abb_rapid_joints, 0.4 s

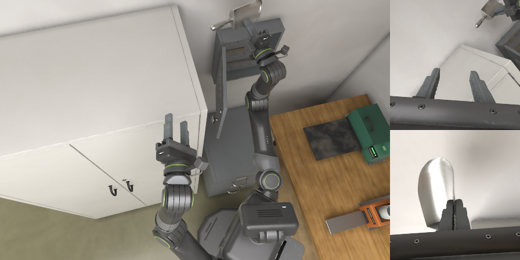R joints 99 66 85 16 -94 -82, 472 -568 1110, 82 -56 11, 12 -2 -99, 3. L joints 133 14 51 -124 84 -39, 459 -88 1198, 54 -84 -8, -57 -30 -76, 50. Torso joints 874. Camera 267 154 1938, 17 -31 -93, -86 -51 1
T_ROB_R: MoveAbsJ [98.7,66.0,84.6,16.2,-93.7,-81.9], vmax, fine, tool0;
T_ROB_R: g_MoveTo 3.0;
T_ROB_L: MoveAbsJ [132.7,13.9,50.9,-123.9,84.4,-39.2], vmax, fine, tool0;
T_ROB_L: g_MoveTo 50.1;
Set_torso [873.7];

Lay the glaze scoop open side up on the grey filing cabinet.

T_ROB_R: MoveAbsJ [74.0,78.5,94.9,3.4,-86.6,-58.3], vmax, fine, tool0;
T_ROB_R: g_MoveTo 0.0;
T_ROB_L: MoveAbsJ [132.5,14.0,51.2,-123.9,84.4,-39.2], vmax, fine, tool0;
